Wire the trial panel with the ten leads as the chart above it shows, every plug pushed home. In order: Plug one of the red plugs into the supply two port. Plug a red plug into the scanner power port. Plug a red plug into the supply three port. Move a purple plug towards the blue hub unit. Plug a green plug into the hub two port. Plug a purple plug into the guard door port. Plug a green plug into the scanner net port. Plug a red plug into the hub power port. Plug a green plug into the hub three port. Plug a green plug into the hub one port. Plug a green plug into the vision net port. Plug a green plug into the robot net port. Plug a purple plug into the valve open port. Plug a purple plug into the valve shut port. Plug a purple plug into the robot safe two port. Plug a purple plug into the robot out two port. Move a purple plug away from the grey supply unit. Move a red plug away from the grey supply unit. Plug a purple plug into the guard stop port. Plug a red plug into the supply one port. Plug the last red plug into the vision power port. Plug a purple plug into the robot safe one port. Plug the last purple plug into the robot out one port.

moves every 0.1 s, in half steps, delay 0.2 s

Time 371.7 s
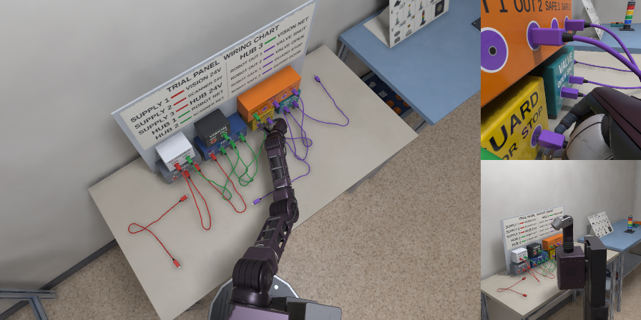C567 R532822427461574556581498559007t512525605i513554605m506537562r492534555l482532550e537793320

Rt501500500i501494500
Rt501504498i501496498l500500499
Rt501509497i501492497m500500498r500500498l500501498
Rt501515495i502489495m500500497l501500498
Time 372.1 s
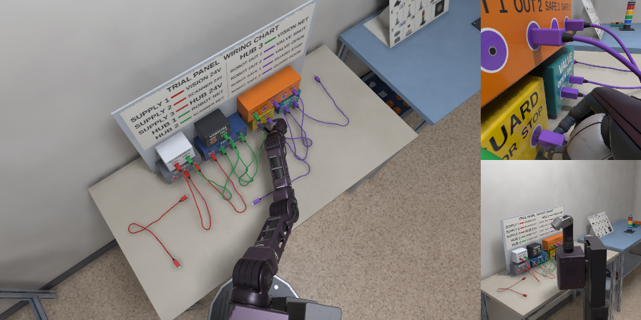C567 R532822426461574556581498559004t513526605i513550606m506537562r492534555l482532550e537793320

Rr500500497l501500498
Rt501513496m500500497l501500498
Rr500500498l501500498
Rt501512496m500500497r500500498l500500498
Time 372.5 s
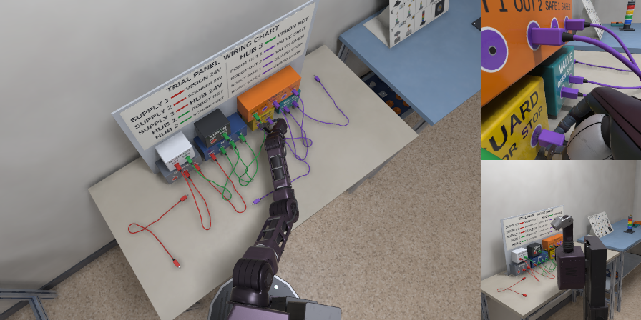C567 R532822427461574556581498559002t513528604i513550605m506537559r492534552l483533547e537793320

hold
Rm500500497r500500498l500500498
hold
R497498499496500506500m500500498r500501498l500501498e503488507
R498498501494502511500
R498498501494502511500m500501498
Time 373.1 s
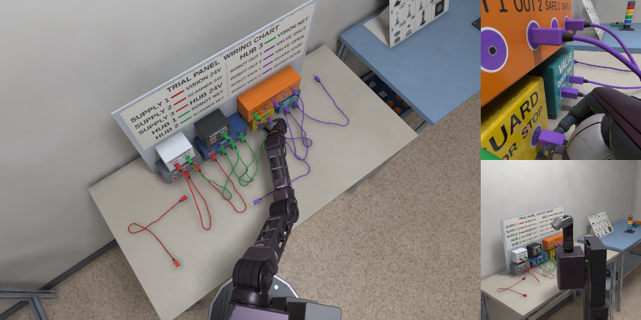C567 R532822427461574556581498559002t513528604i513550605m506537555r492534549l482533545e537793320

R496498500498500505500
Rr500501499l500501499
hold
R497498499
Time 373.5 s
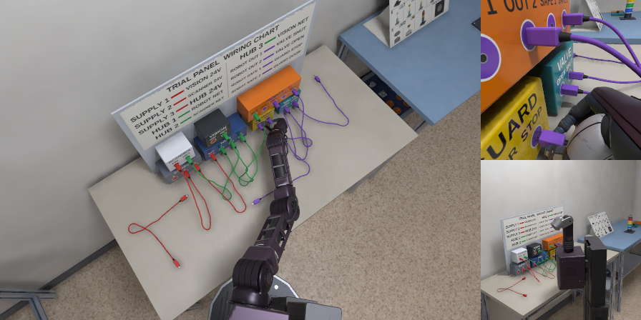C567 R532822427457573553581505558003t512528604i513550605m506538552r492535548l482534543e537791321

R496498500499504503500t503518494i503482493m500500501r499501500
R494498502494510507500t504524490i504477489
R491498506491516510500
R489498511488518513500i504477489r500500499
R486498514489518515500m500500499
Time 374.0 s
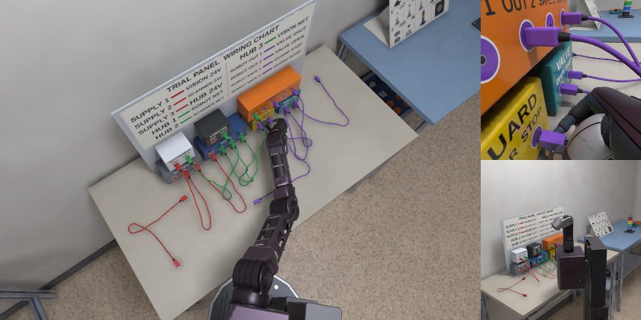C567 R532822427458573553583508555002t511529604i514550605m506538553r491536548l482535543e535791323

R483498516490518513500
R485498515495512509500
R486498512498506505500t509523490i505476489
hold
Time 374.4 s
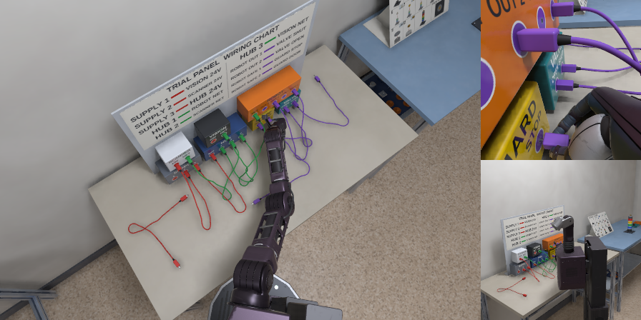C567 R531821428457573553588519545001t506530603i513549605m506538553r491536547l482535542e532788326

R490500506
hold
Rt508517494i503482492
R494500502t503506499i501493498
R499500498500498500500t500498500i498501500
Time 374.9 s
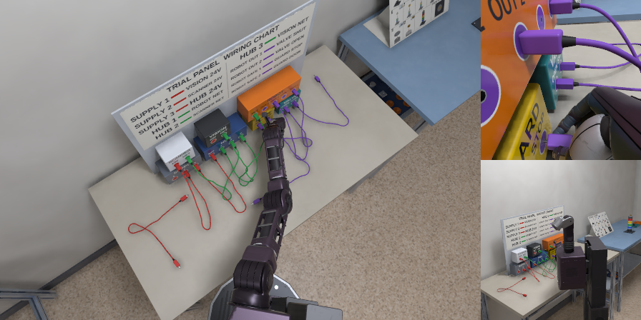C567 R531821429457573553588521542000t504531603i513549605m506538552r491536547l482535542e530787327

R505498491500488500500t501496500i495504500
R507498486499480498500t501495500i498505500
R509496485499474498500t505492501i498507500m500499504r500500503l501498502
R507494486500476500500t507494502m500498506r500499503l500499504
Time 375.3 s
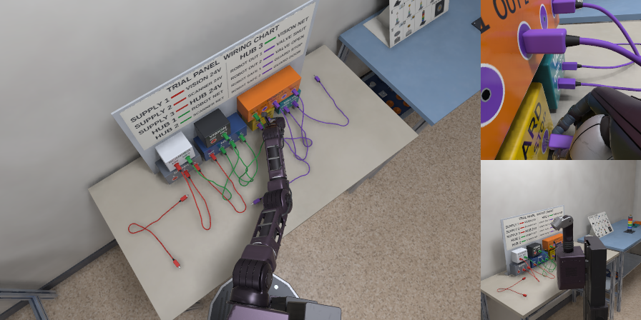C567 R530822429455573551586521546004t503528603i514552605m506538552r491536547l482535542e532787326

R503496492500484500500t507496501i499503500m500499507r500498506l500499503
Rm499500505r500500503l500500505
Rt502500500m499500504r500500503
hold
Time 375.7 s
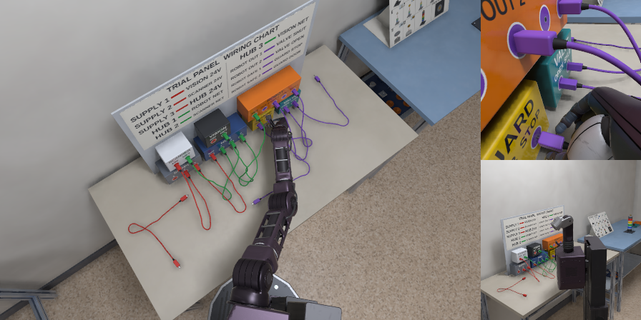C567 R532821427449574545580521556013t510521604i512558605m506536558r491534551l482533546e535787325

Rr500500502
hold
R498500496t501500500r500500501
R498500496503500497500
R497500497509500490500r500499501
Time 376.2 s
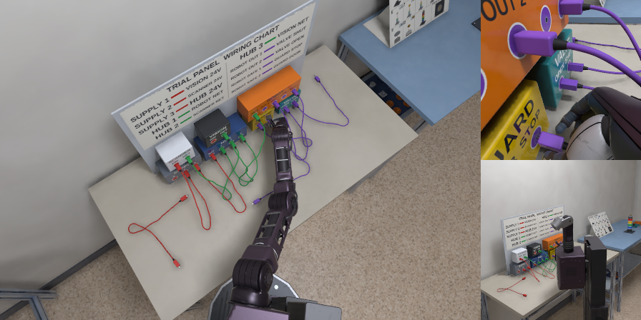C567 R532821427449574544580521557013t512521604i512558605m505536562r492535554l482533549e535787325

R495500498517500482500
R494500496521500478500
R494502496521498478500
R494502496520498479500
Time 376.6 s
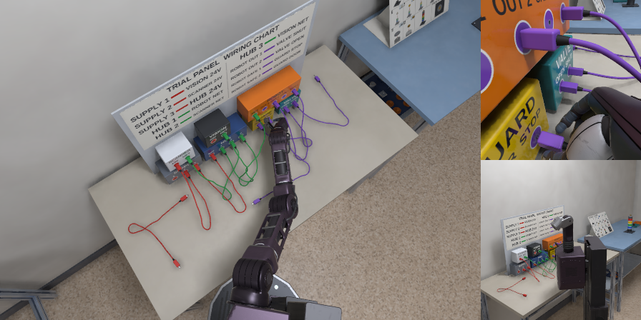C567 R532821427455574550581511558013t512521604i512558605m505536562r492534555l482533549e536790323

R495500498515498483500
hold
R497498497504500498500
hold
